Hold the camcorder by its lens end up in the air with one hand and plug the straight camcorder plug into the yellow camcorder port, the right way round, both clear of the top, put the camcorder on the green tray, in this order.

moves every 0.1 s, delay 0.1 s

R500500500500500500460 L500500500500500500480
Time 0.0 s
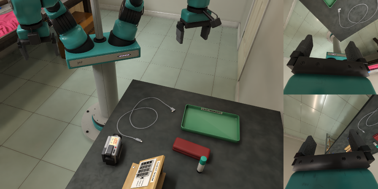C542 R407608420501600499595500531094 L546602439500600500405500469094

R502504497499504498460 L495503496499501500500
R505509493499510496460 L488509491498502500500
R509517488498518493460 L479516484496504501500
R513523483497525489460 L472522477494506501500
R515527481498528487465 L467525473493507501500
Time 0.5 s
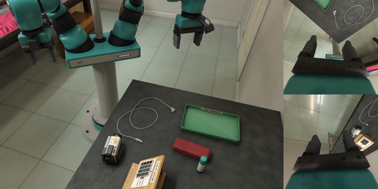C542 R411613416509600496599492511060 L539607433499600495404498474074

R516528479499530485500 L464527472493507501500
R516528479500531484500 L465526472493507500500
R516529478501531484500 L464528472493507500500
R516529479503530483500 L465527472492507501500
R516528478504530482500 L465526472492507500500
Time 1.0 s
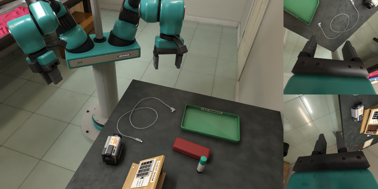C542 R419627406529595486587468462030 L522620420497599484401495486074

R516528478506530481500 L464527472492507500500
R516528479507528480500 L464527472492507500500
R516527479508526480500 L464526471492507499500
R515527478509526480500 L464527471492507499500
R513523482508521483500 L464527472492507499500
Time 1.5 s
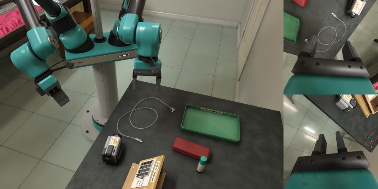C542 R428644393553581475533453418030 L500637402494595470400495502074

R509517487507515487500 L465526472492507499500
R506509492504509491500 L464527471492506499500
R503504497501504496500 L465527471492506499500
R500500499500501499500 L469528474493506499500
L476530478494505499500
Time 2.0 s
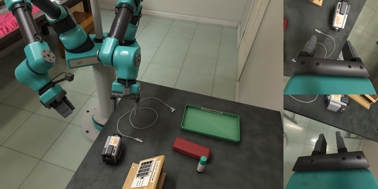C542 R432650388560574470508457410030 L480652387492590458401498515074

L484528485496503499500
L493522492
L498514496499500500500
L500507498
hold
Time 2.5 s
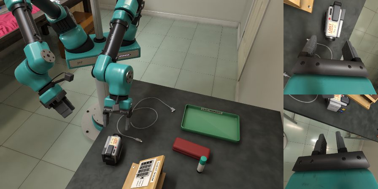C542 R432650388561574470508457410030 L474664381491588454402500518074

hold
L500501500
L499506498
L498514495
L497522491
L497528489
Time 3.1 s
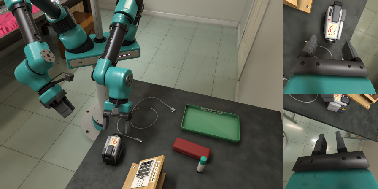C542 R432650388561574470508457410030 L474668379491588453402500518074

L497530489
L498527490
L498519492
L499512495
hold
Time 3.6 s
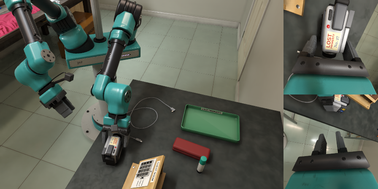C542 R432650388561574470508457410030 L472681374491588454402500518074

L500502499
hold
L500500500
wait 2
L500500500500500500460
L500500500500500500460
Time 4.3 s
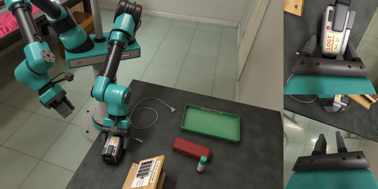C542 R432650388561574470508457410030 L472682374491588453402500518074

L500500500500500500460
L500500500500500500460
L500500500500500500490
L500500500500500500490
L500500500500500501490
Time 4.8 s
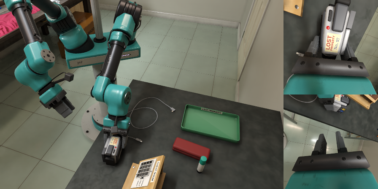C542 R432650388561574470508457410030 L472682374491588453402500518060

hold
L500496500500500500500
L500488500
R505502500501501499500 L502477500
R514505500502504496500 L505470501
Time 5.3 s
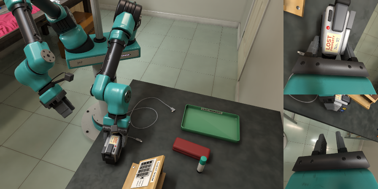C542 R432650388561574470508457410030 L472681374491588454402499518060

R526509500504507493500 L513469504500501500500
R537514500506510490500 L524473507499503500500
R543516500507511489500 L536482510499503500500
R546516500508511488500 L544488512500503499500
R546517500509512487500 L547489514500504499500
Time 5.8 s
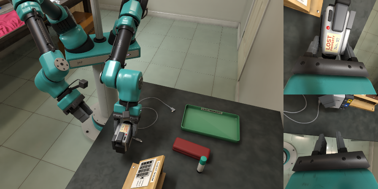C542 R450657388567567467486467407030 L485666378490588454402500522060

R548518500509512486500 L550490515499504500500
R547516500508511486500 L549490514499504500500
R547517500509510486500 L549491514499504499500
R543519500509509487500 L549490514499504499500
R537522498507507489500 L550490514499504500500
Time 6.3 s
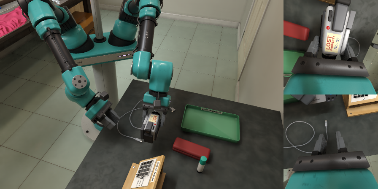C542 R476667388575555463461491408030 L512662386487588454405501530060

R526522497504504493500 L549490514499504500500
R515519497502502497500 L547490514499503499500
R507513498 L541491512500503499500
R503506499500500499500 L532493509500502500500
L520495505499502500500
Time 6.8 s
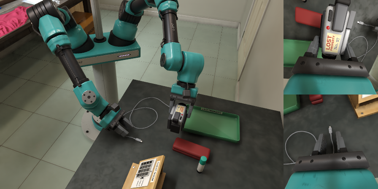C542 R487676387577551461455500411030 L537657393485588455407502537060

L509498503
hold
hold
R504502498
R510504496500499500500
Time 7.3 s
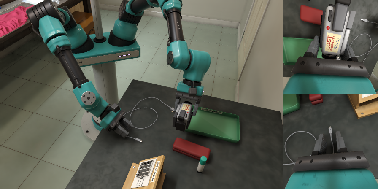C542 R487676387577550461455500411030 L540656394484588455407503538060

R515507495
R517508494500499500500
R516509494
R512508495
R508506496
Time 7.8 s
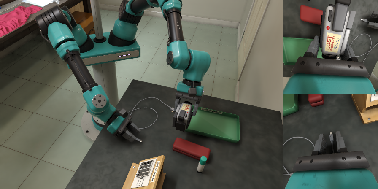C542 R495680384578550463457500410030 L540657394484588455407503538060

R506505498
hold
R500500499
hold
hold
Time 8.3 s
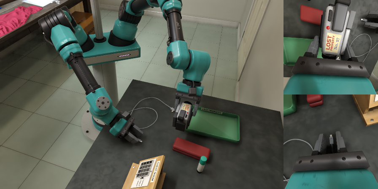C542 R497682383578550463457500410030 L540657394484588455407503538060

R500500500500500500471
hold
hold
hold
hold
hold
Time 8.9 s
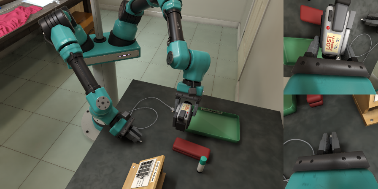C542 R497682383578550463457500410011 L540657394484588455407503538060

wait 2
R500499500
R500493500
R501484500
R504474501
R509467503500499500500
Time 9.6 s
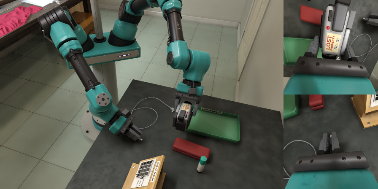C542 R497679383578550463457500410010 L540657394484588455407503538060

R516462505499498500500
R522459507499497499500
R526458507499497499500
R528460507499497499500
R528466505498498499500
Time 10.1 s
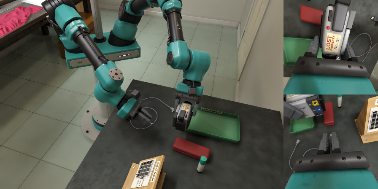C542 R508656386580548466461499408010 L540657394484588455407503538060

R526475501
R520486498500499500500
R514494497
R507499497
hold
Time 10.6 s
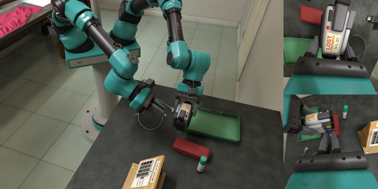C542 R518646386581548467463499407010 L540657394484588455407503538060

hold
hold
R504501500
R508502499500500499500
R510503499
R509502498499501499500
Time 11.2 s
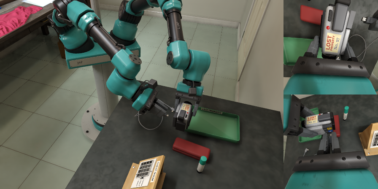C542 R521647386582547467463499407010 L540657394484588455407503538060

R508502498
R506500498
R504499499
R503500499
R503500498500499500500
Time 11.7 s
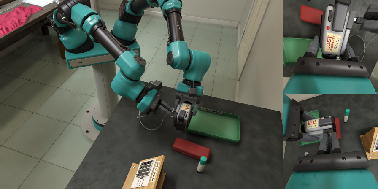C542 R525647385582546466462499407010 L540657394484588455407503538060

R503500498 L500499500499500501500
R503500498500499500500
R504500498
R505500497500499500500
R506500497
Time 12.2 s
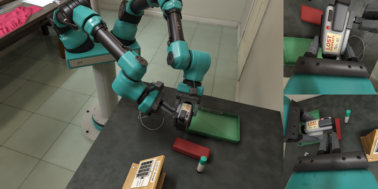C542 R526647384582547468464499407010 L541657394485588454407502536060

R506500497
R507500497499500499500
R507500497
R506501497499499499500
hold
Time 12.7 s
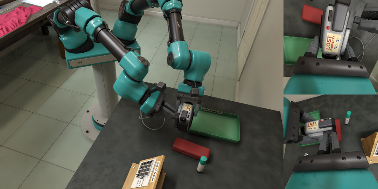C542 R528647383583547469466499406010 L542657393485587454406502534060

R504501498
hold
hold
R500500500500502499500
R497500502500503500500
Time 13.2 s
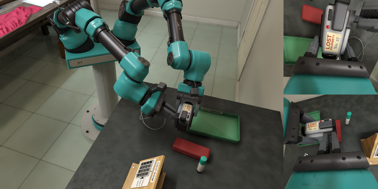C542 R528647383583547470466499406010 L541657393485588454406502535060

R496500503500503500500
R496500503500503499500
R497500502
hold
hold
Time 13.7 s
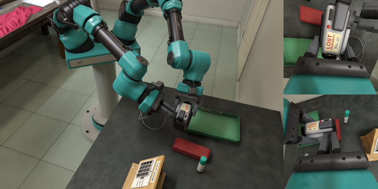C542 R526647384582546465461499408010 L540657394483587454408502538060

R499500501500499501511
hold
R499500501500500500500
hold
R498498501
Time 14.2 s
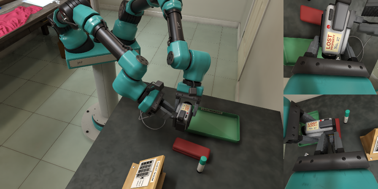C542 R526647384582546466462499408021 L540657394484588454407502538060

R494495503
R488491504
R483486505
R479483505501502501500 L504500502
R478481502501503502500 L512502506500499500500
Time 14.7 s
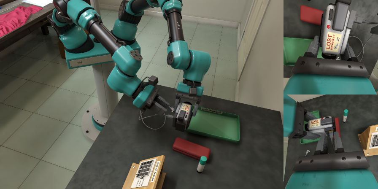C542 R520642386581546465461499408021 L541657394484588454407502538060

R481483499501504503500 L523505511500498500500
R484486496502504503500 L532508516500498501500
R490491497501503502500 L539511519500498501500
R496496498 L541511520500497501500
L542512520500497501500
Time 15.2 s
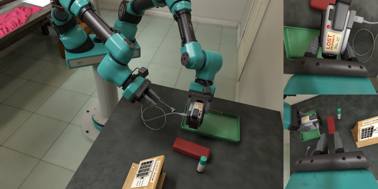C542 R512635385577550461456499410021 L556662401485588455406501534060

L542512520500497501500
L536515518
L529518514499498500500
L518521508
L509524504
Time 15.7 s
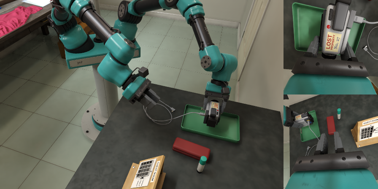C542 R512635385577550461456499410021 L576671411486588454405500530060

L503523501500500500500
L501518501
R499500500 L500511501
L500506500
L500502500
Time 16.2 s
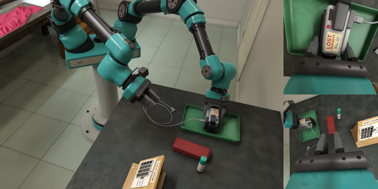C542 R511635385577550461456499410021 L577681411486588455405500530060

hold
hold
hold
L499501500501500500516
hold
hold
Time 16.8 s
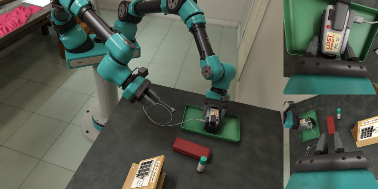C542 R511635385577550461456499410021 L577681411486588454404500530061

hold
L501496501
L501490503
L502481507
L503472510
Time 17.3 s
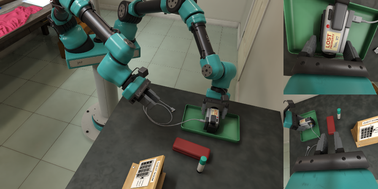C542 R511635385577550461456499410021 L577680412486588455404500530076

L504465512
L504461513
L504464512
L503471510
L502482506
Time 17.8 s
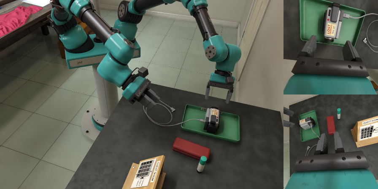C542 R511635385577550461456499410021 L579661418486588454404500530076

L501493502
hold
hold
hold
hold
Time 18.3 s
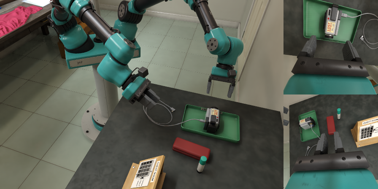C542 R511635385577550461456499410021 L580656420486588455405500530076

hold
hold
hold
hold
hold
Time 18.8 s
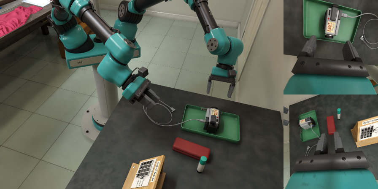C542 R511635385577550461456499410021 L580656420486588455405500530076

done
